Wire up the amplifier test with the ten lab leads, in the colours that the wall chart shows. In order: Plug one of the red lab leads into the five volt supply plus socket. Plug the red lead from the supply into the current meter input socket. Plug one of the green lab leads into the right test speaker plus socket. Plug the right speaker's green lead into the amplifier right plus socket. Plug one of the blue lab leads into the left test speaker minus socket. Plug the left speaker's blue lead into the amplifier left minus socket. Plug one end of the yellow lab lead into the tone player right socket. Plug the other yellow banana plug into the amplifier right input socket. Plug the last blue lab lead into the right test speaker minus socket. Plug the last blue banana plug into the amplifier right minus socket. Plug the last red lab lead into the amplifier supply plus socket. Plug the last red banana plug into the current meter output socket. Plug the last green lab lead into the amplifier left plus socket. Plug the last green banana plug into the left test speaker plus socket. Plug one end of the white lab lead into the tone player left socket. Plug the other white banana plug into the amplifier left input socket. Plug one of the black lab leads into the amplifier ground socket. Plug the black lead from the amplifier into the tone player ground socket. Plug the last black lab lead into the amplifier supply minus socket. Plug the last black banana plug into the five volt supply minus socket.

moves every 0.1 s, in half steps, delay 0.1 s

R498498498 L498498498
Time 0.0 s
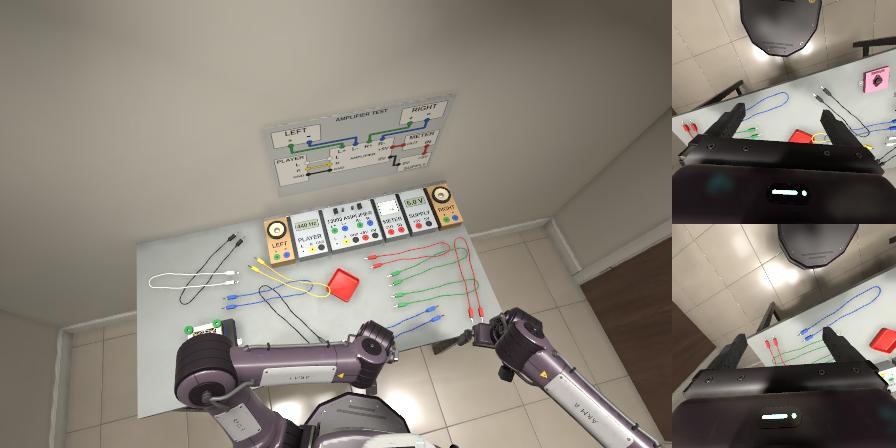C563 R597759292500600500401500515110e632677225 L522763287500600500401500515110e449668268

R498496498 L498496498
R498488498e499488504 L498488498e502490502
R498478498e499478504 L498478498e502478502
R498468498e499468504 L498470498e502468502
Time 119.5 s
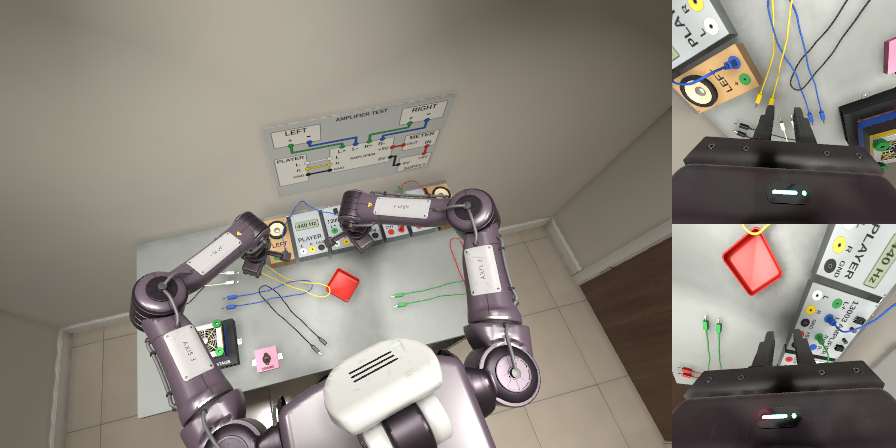C563 R519782374507599509443497582027e572675341 L443788356492600502473500404027e419679298

R503500496 L502498498
hold
R502498498
hold
R502498498
B503504498
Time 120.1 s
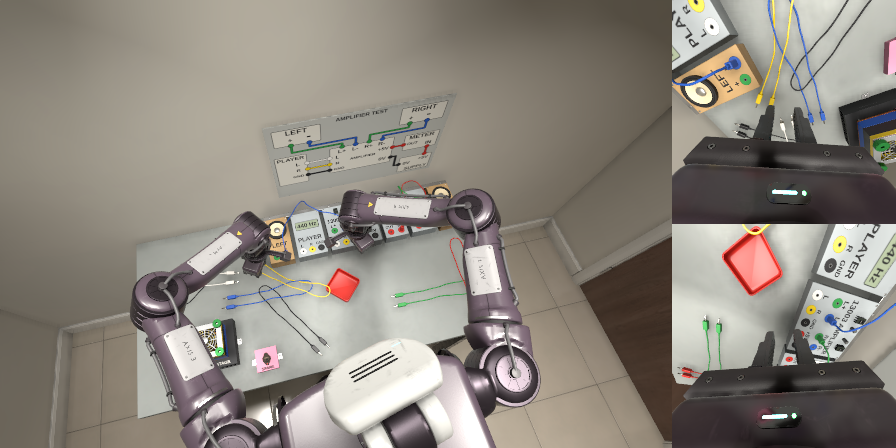C563 R519782374507599509443497582027e572675341 L443788356492600502473500404027e419679298

B510514493
L498500498 B518526487
B523534484
B522533485
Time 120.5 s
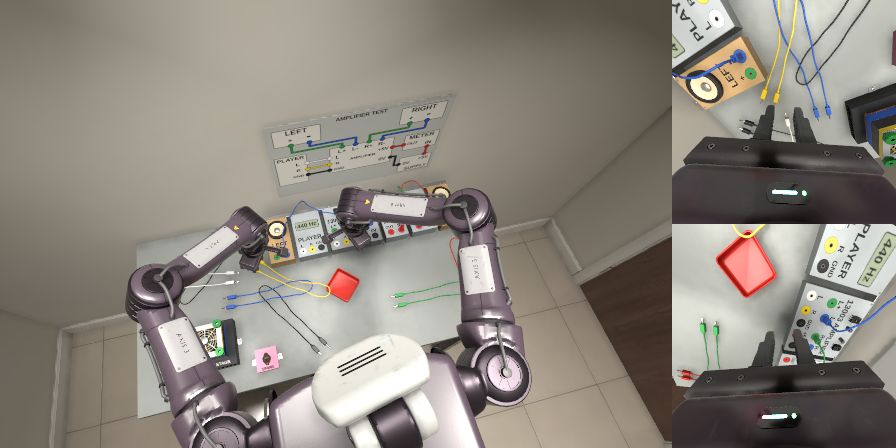C563 R516782377507599509446496584027e568675342 L439787361491600503470500405027e414679303

B516524490
hold
hold
hold
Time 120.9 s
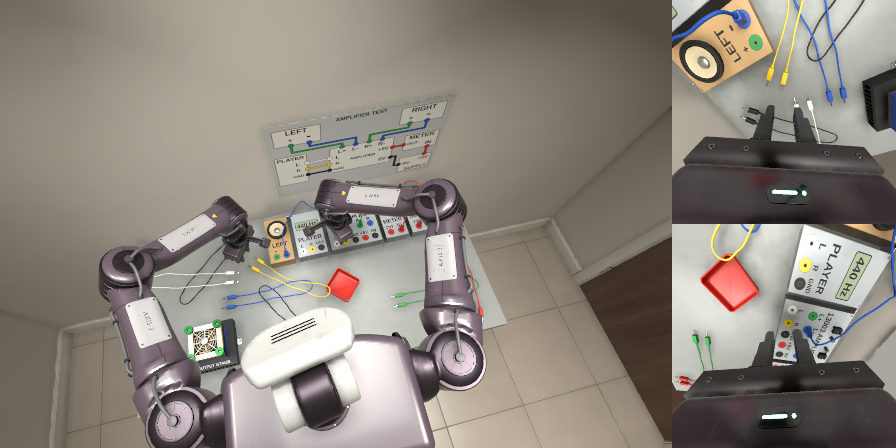C563 R506783381509599508447497585027e560675345 L428789367493600502468500405027e404679310

hold
hold
hold
hold
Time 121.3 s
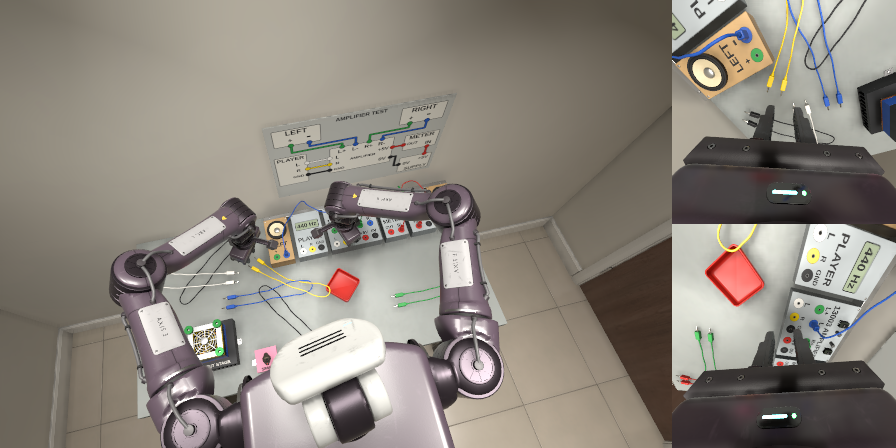C563 R510782380507599509447496585027e561675345 L432787366491600503468500405027e405679310

hold
hold
hold
L505514497500502502497
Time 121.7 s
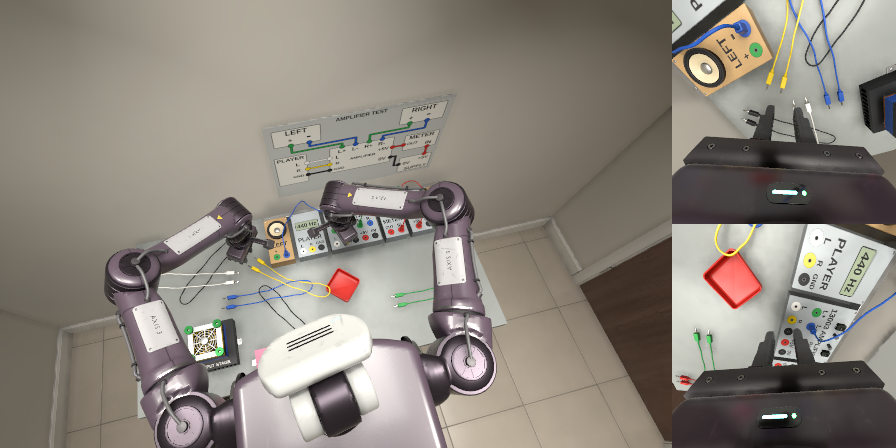C563 R508782380508599509447497585027e560675345 L431788366492600503468500405027e405679310

L504534499
L507554497502502500500
L507566497504502501500
L505580495502502502500
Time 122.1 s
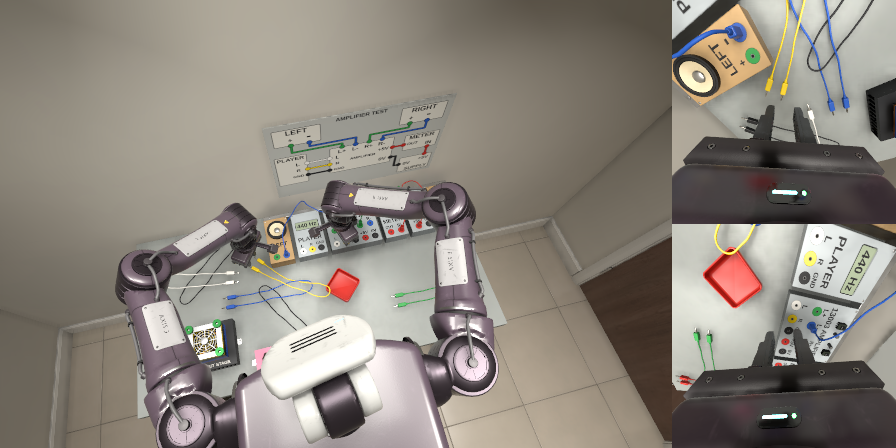C563 R509782380508599509447497585027e560675345 L432797366491600503467500406024e407683311

R501498496 L507584497502504502500
L507574497
L502558498
L500540498
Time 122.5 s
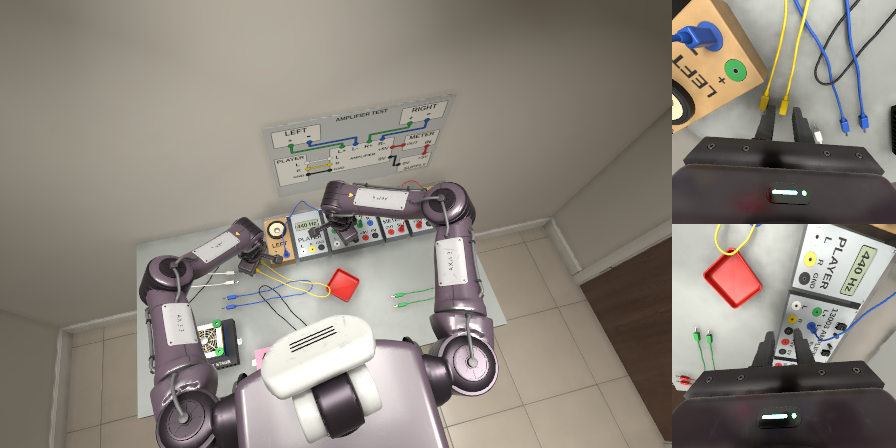C563 R508782380508599509447497585027e560675345 L433814366490599504465500406024e414695313

L501526496
L501516496
L500508498
L500502498
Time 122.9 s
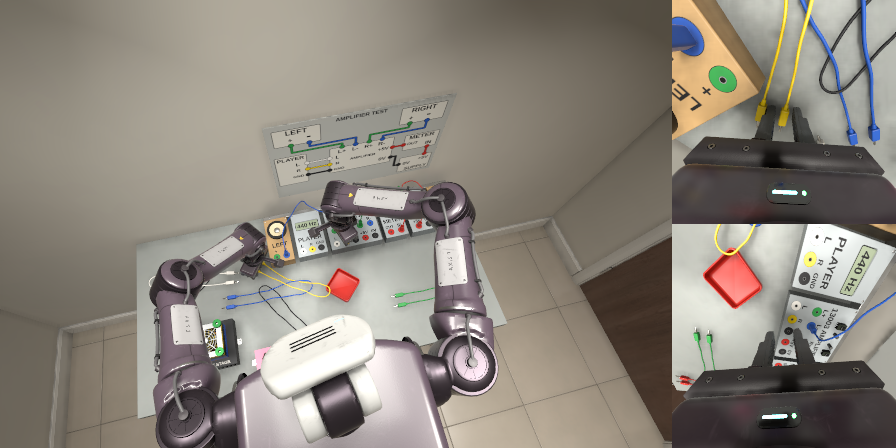C563 R508782380508599509447497585027e560675345 L433820366490599504465500406024e417700313

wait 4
L498498498
hold
L499498496
hold
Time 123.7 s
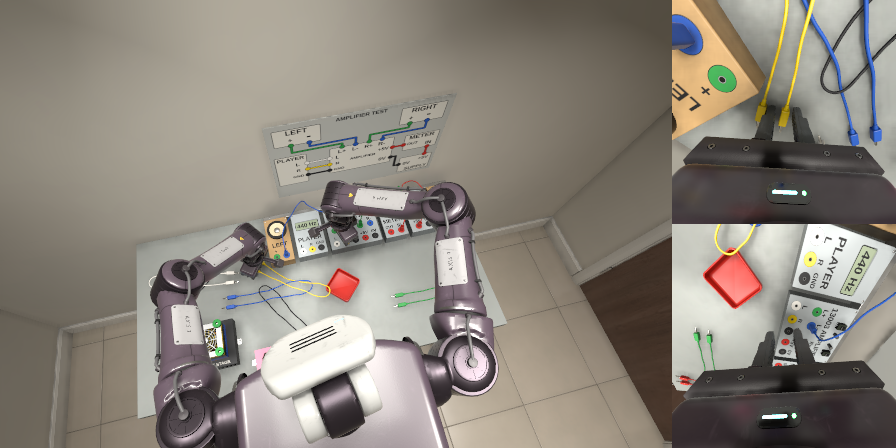C563 R508782380508599509447497585027e560675345 L433821366490599504465500406024e417700313

hold
hold
L500498498500500500476
hold
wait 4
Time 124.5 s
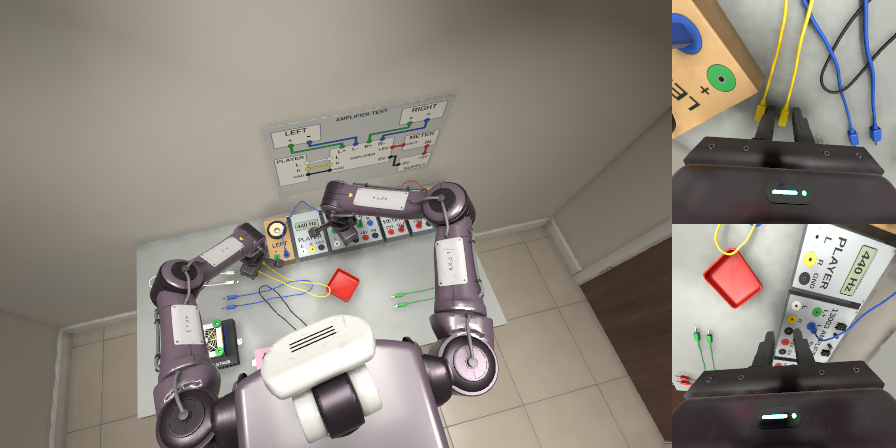C563 R508782380508599509447497585027e560675345 L433821366490599504465500406024e417700313

hold
hold
hold
hold
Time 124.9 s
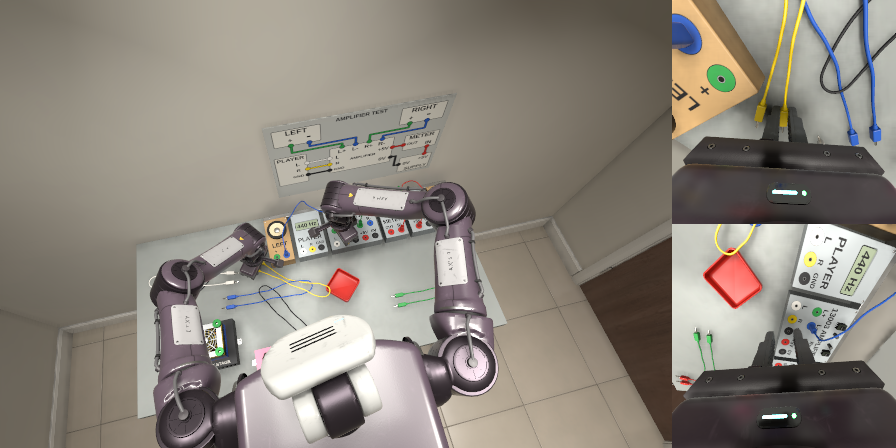C563 R508782380508599509447497585027e560675345 L433821366490599504465500406011e417700313

L501492496
L501482494
L503466492
R503498496 L507448491
R504498499 L510428485500502498500
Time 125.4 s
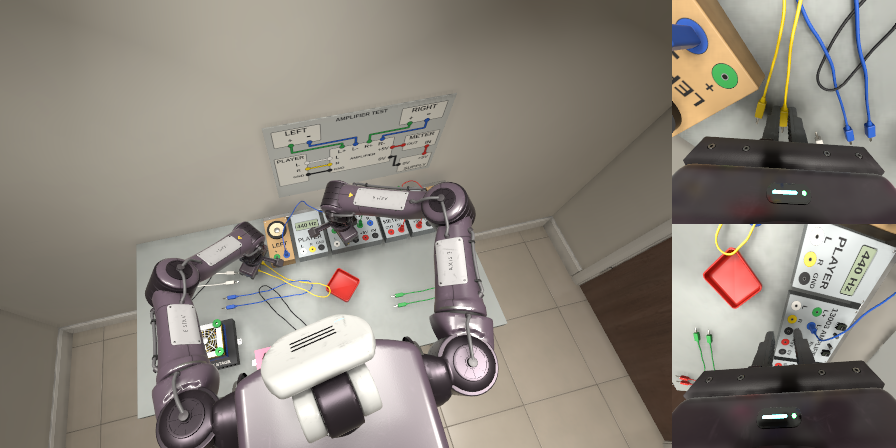C563 R508782380508599509447497585027e560675345 L433817365490599504465501406011e415697312

R504498499 L517408480503504494500
R504498499 L524394473506508489500
L533386467509514483500
R504496499 L542384464511516479500
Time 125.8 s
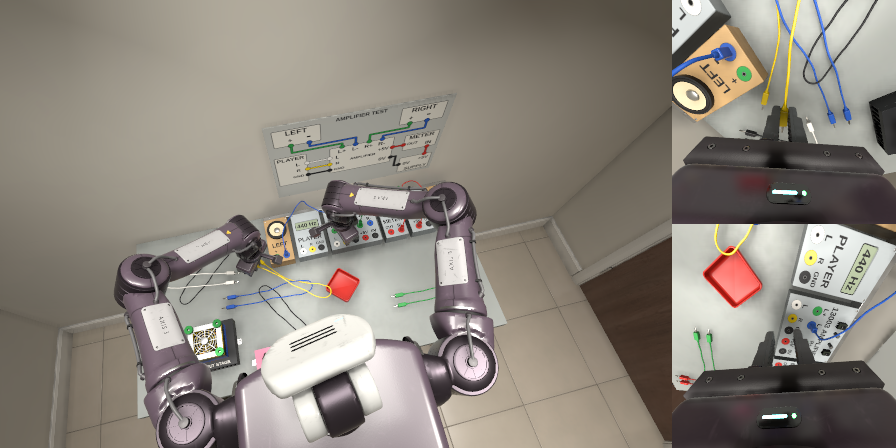C563 R509782381508599509447497585027e561675345 L437798362495600507462505408011e403684309

L548384461514518474500
R504498499 L555386458514520472500
R504498499 L559388454515520470500
R506498499 L562390453512516472500
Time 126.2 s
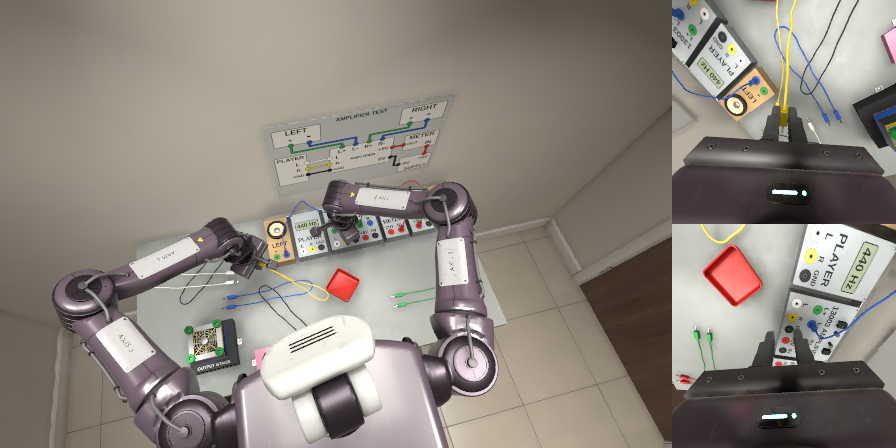C563 R510782381508599509447497585027e561675345 L447772353515597517452522415011e388672295

R506498499 L564392451510514473500
L564394451507512479500
R506500501 L564394449505508482500
L565396447502502488500e500462484
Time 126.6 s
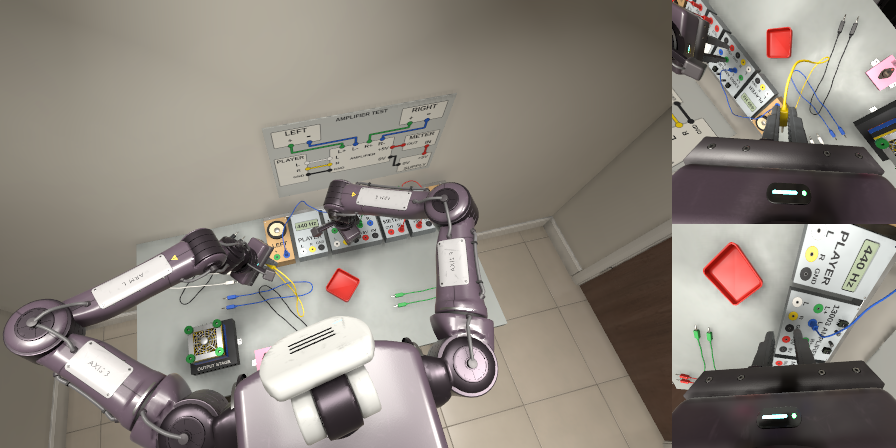C563 R510782381508599509447497585027e562675345 L458751344533592522449537422011e380667281

R506498499 L565398447497498491500
L564396449495496495500
R504498499 L560396450492492501500
R504498499 L558394452490488502500
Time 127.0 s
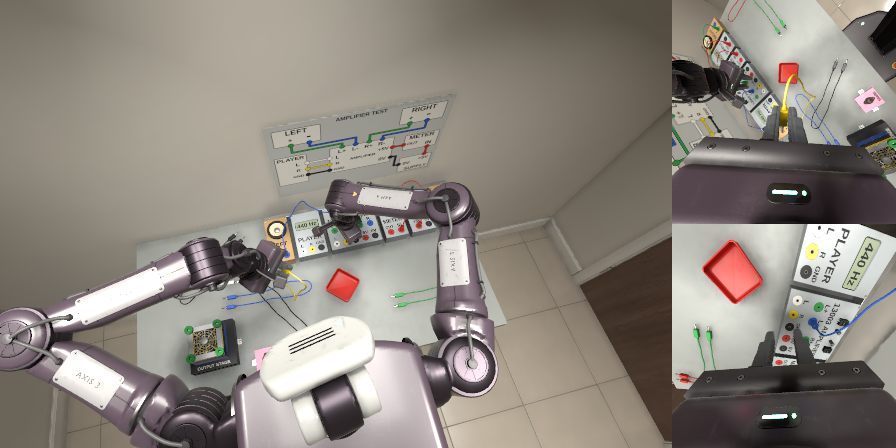C563 R511782381508599509447497585027e562675345 L474725331541588522452541422011e381658279

R506498499 L556392452487488504500e543428521
R506498499 L553390455487488506500e550424516
R504498499 L549388459487486504500e553430510
R504498499 L546384462488486502500e548436503
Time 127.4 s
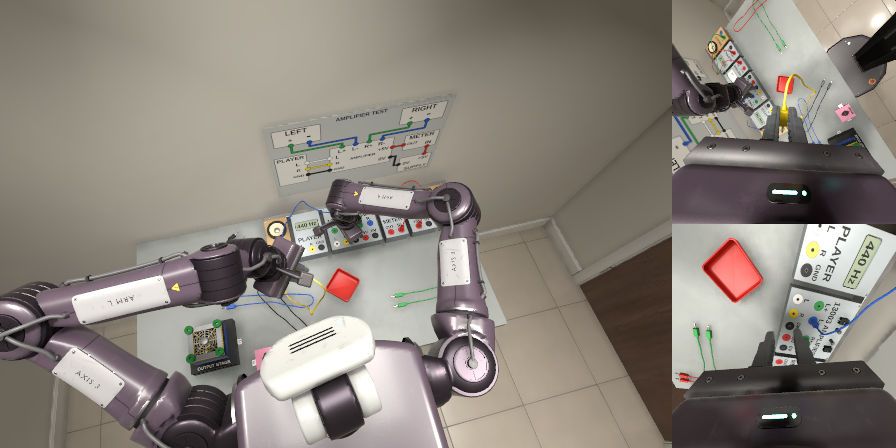C563 R512782381508599509447497585027e563674345 L485701321535592518459533415011e390642283

L542380466490490500500e548438493
R502498498 L535384471492492497500e541438472
L527394480495494495500e532448464
L520408485499498494500
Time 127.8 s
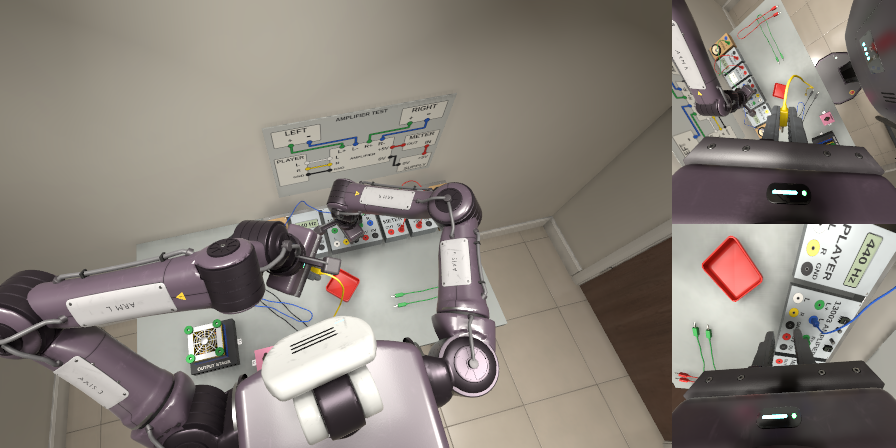C563 R513782382508599509447497585027e563674345 L494676314533593514466526410011e400628279

L516428490501500492500
L509448495501500492500
L505468497
L503484496500500498500
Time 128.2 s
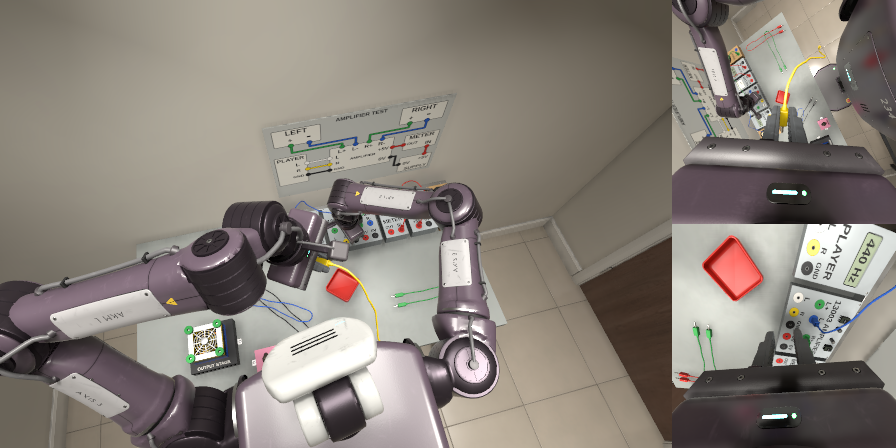C563 R513782381508599509447497585027e563674345 L497659312538591514469527409011e403622275

L503494496
hold
hold
hold
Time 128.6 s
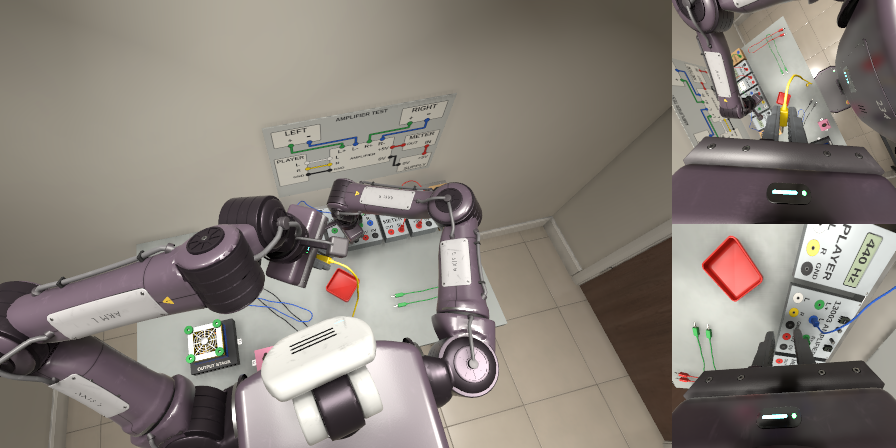C563 R512782381508599509447497585027e563674345 L498657312539591514469527409011e404622274

hold
hold
R500498498 L500500498
hold
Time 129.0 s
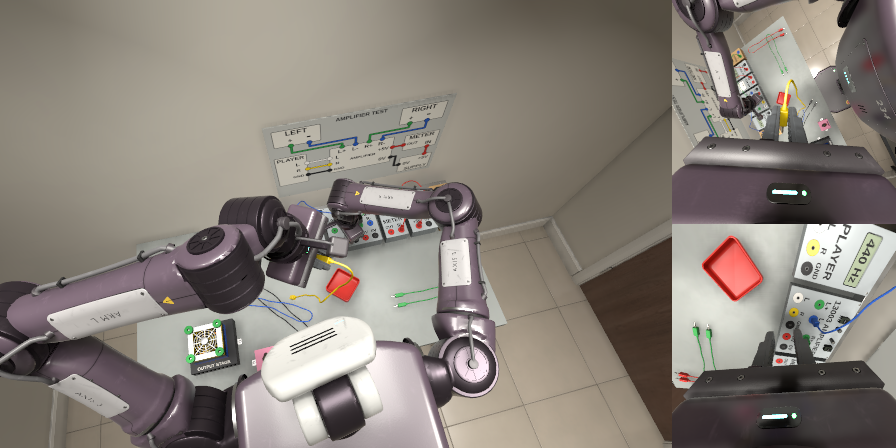C563 R512782382508599509447497585027e563674345 L498657312539591514469527409011e404622274

hold
R498498498
hold
R500498498
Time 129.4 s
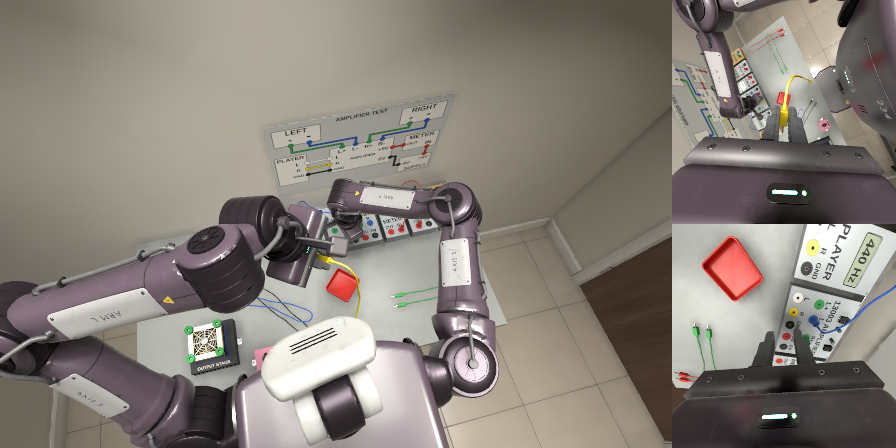C563 R512782382508599509447497585027e563674345 L498657312539591514469527409011e404622274

hold
hold
hold
hold
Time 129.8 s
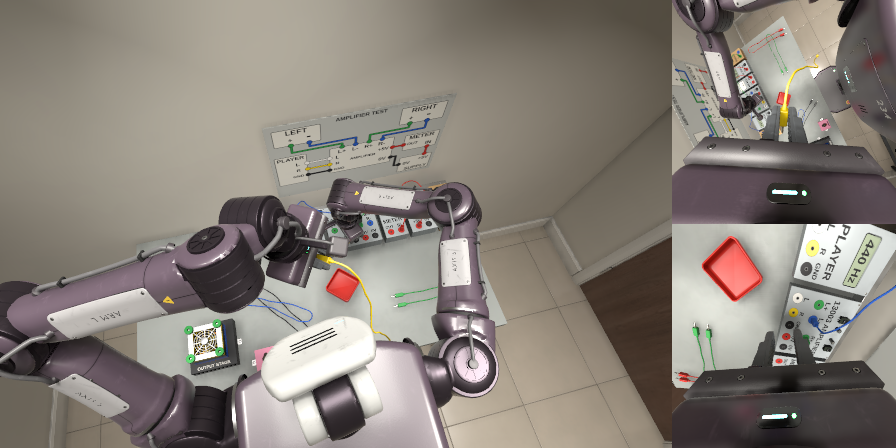C563 R512782382508599509447497585027e563674345 L498657312539591514469527409011e404622274

hold
hold
hold
hold
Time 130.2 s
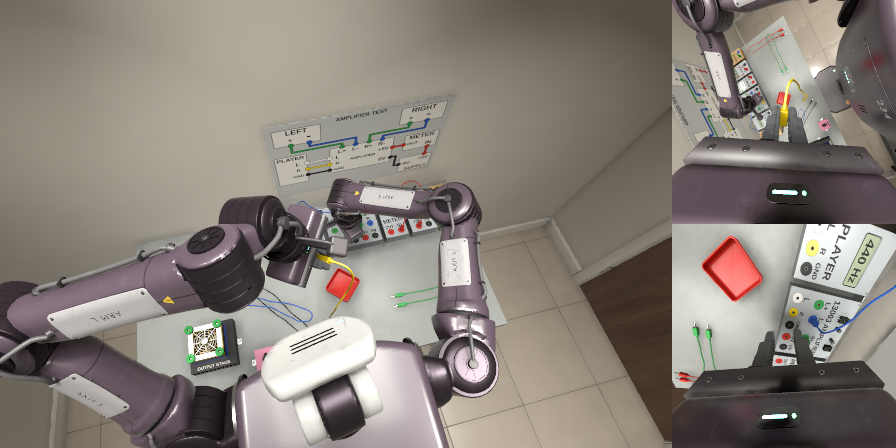C563 R512782382508599509447497585027e563674345 L498657312539591514469527409011e404622274

hold
hold
hold
hold
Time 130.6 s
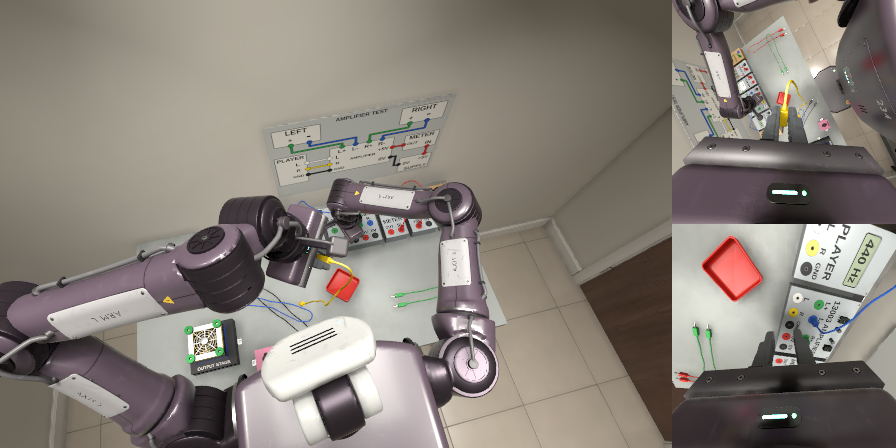C563 R512782382508599509447497585027e563674345 L498657312539591514469527409011e404622274

hold
hold
hold
hold
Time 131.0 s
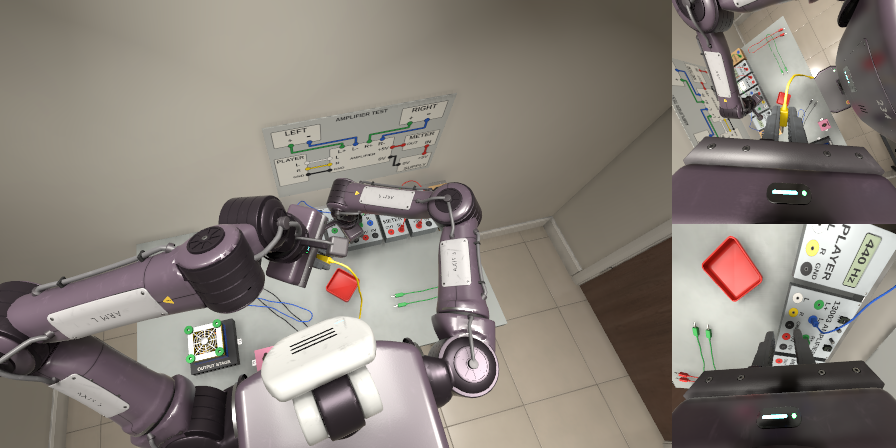C563 R512782382508599509447497585027e563674345 L498657312539591514469527409011e404622274

hold
hold
hold
hold
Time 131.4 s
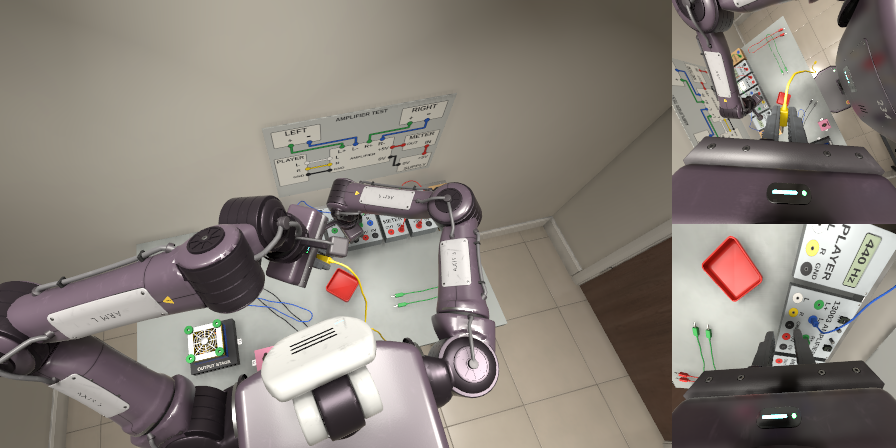C563 R512782382508599509447497585027e563674345 L498657312539591514469527409011e404622274

hold
hold
hold
hold
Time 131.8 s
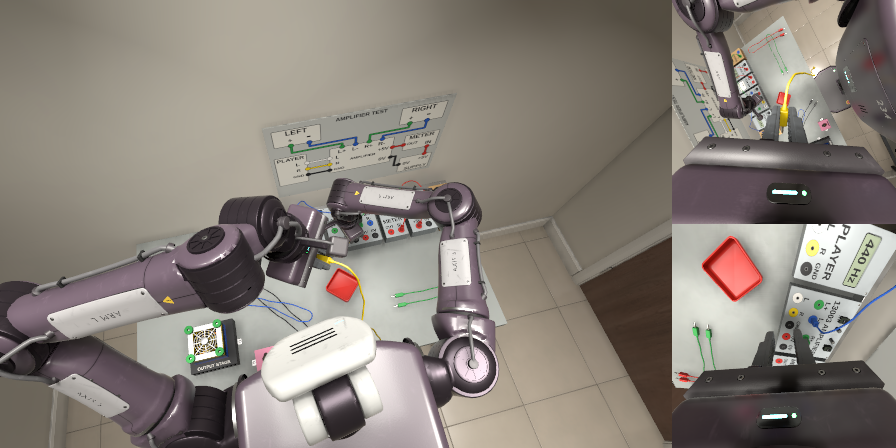C563 R512782382508599509447497585027e563674345 L498657312539591514469527409011e404622274

hold
hold
hold
hold
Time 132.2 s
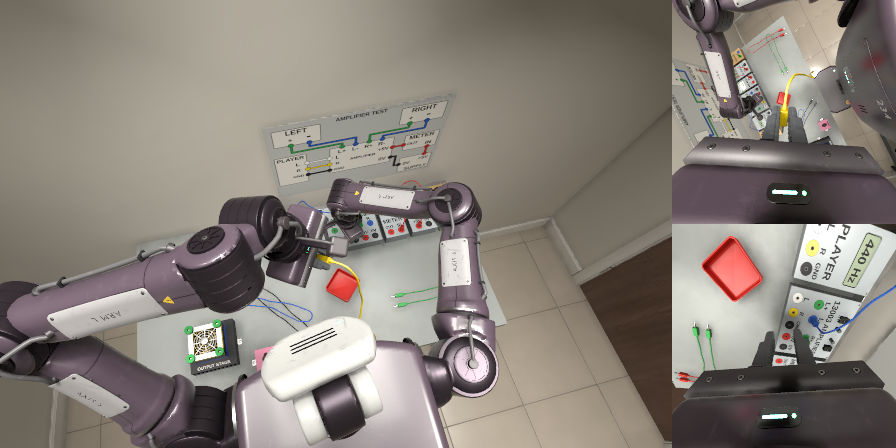C563 R512782382508599509447497585027e563674345 L498657312539591514469527409011e404622274

hold
hold
hold
hold
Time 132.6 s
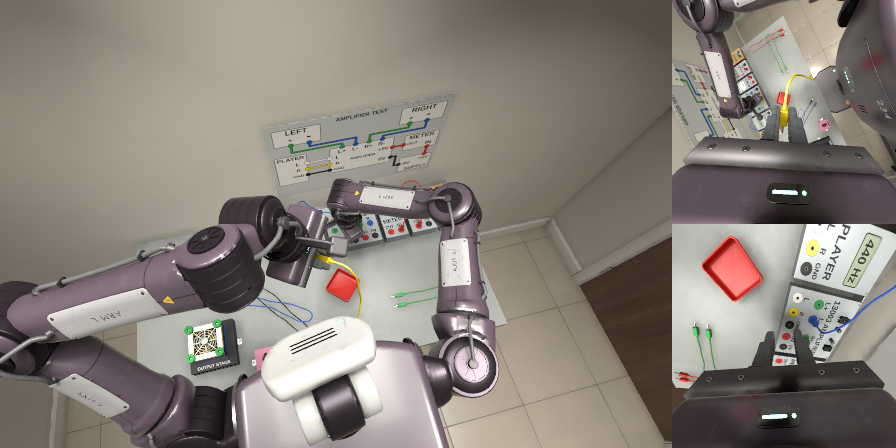C563 R512782382508599509447497585027e563674345 L498657312539591514469527409011e404622274

hold
hold
hold
hold
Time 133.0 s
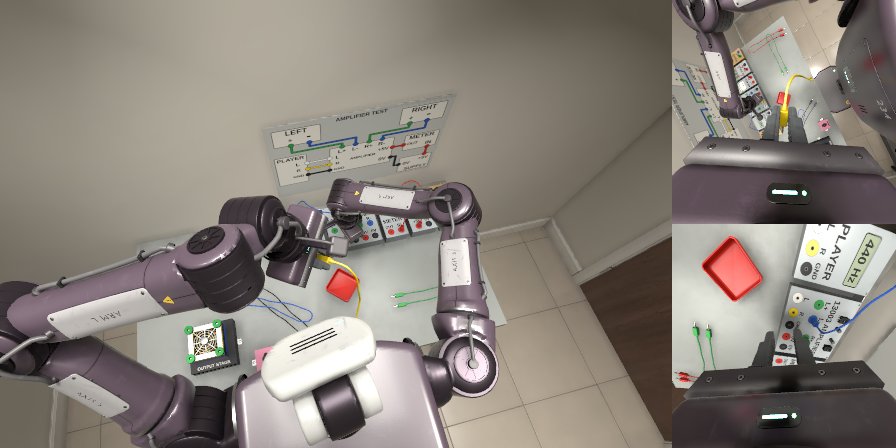C563 R512782382508599509447497585027e563674345 L498657312539591514469527409011e404622274

hold
hold
hold
hold
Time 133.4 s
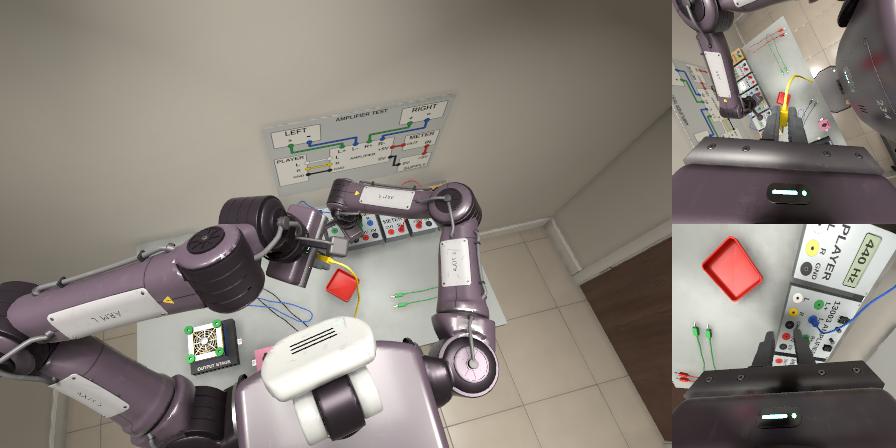C563 R512782382508599509447497585027e563674345 L498657312539591514469527409011e404622274

hold
hold
hold
hold
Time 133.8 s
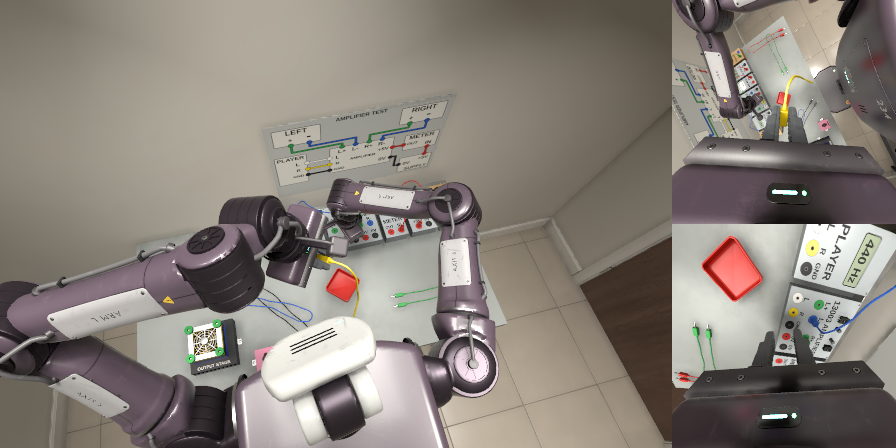C563 R512782382508599509447497585027e563674345 L498657312539591514469527409011e404622274

hold
hold
hold
hold
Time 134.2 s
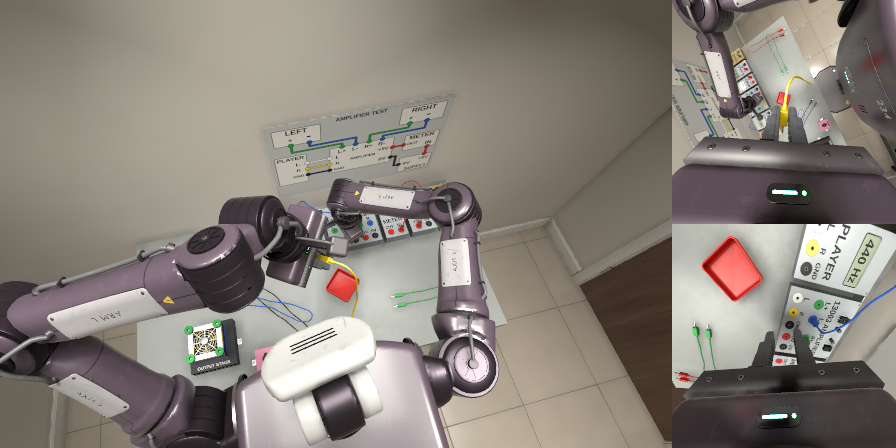C563 R512782382508599509447497585027e563674345 L498657312539591514469527409011e404622274

hold
hold
hold
hold
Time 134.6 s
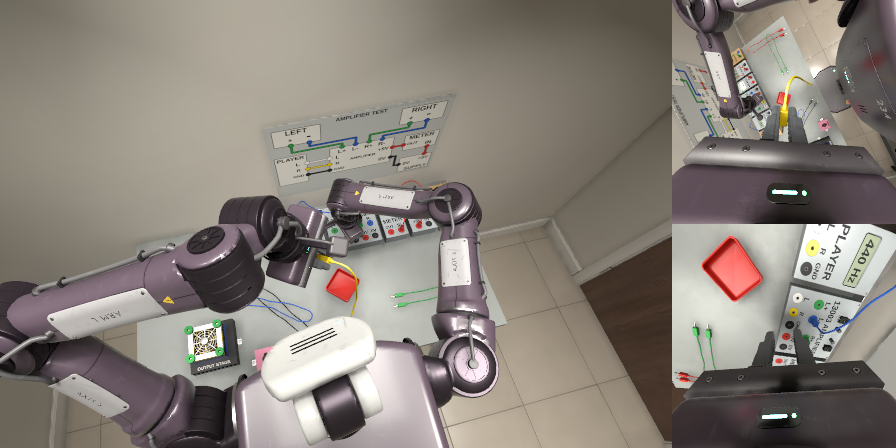C563 R512782382508599509447497585027e563674345 L498657312539591514469527409011e404622274

hold
hold
hold
hold
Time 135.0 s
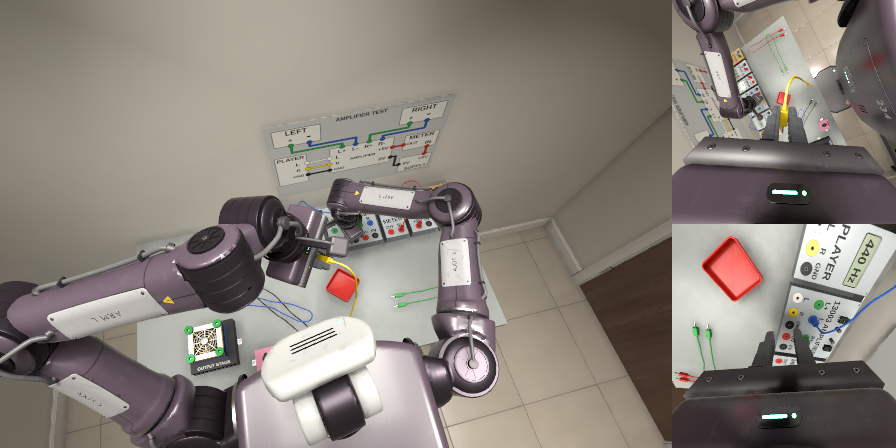C563 R512782382508599509447497585027e563674345 L498657312539591514469527409011e404622274

hold
hold
hold
hold
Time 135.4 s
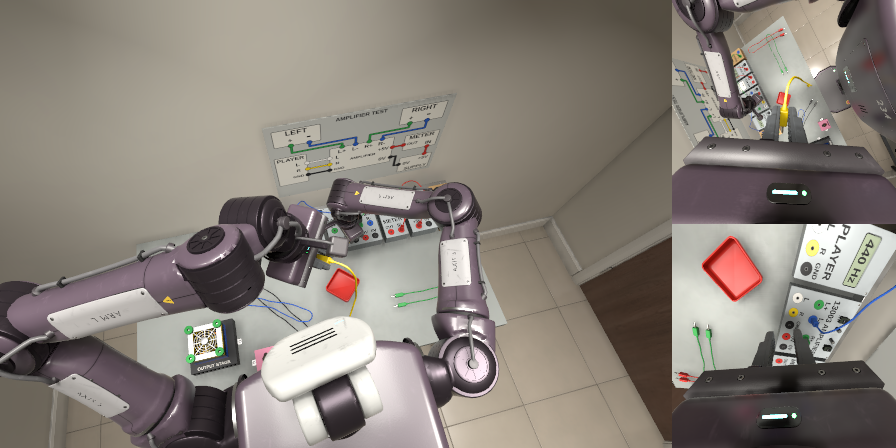C563 R512782382508599509447497585027e563674345 L498657312539591514469527409011e404622274

hold
hold
hold
hold
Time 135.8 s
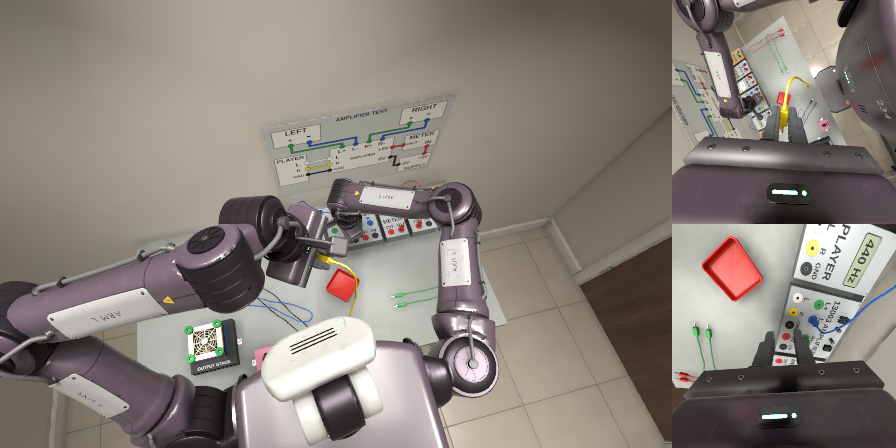C563 R512782382508599509447497585027e563674345 L498657312539591514469527409011e404622274

hold
hold
hold
hold
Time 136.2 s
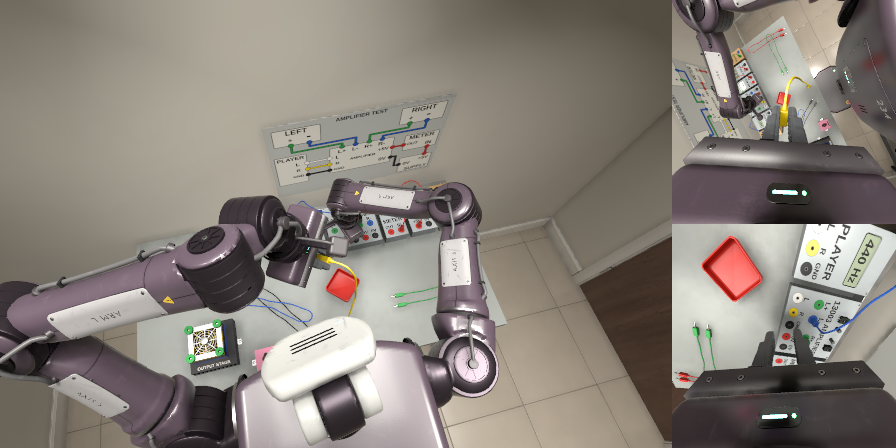C563 R512782382508599509447497585027e563674345 L498657312539591514469527409011e404622274

hold
hold
hold
hold
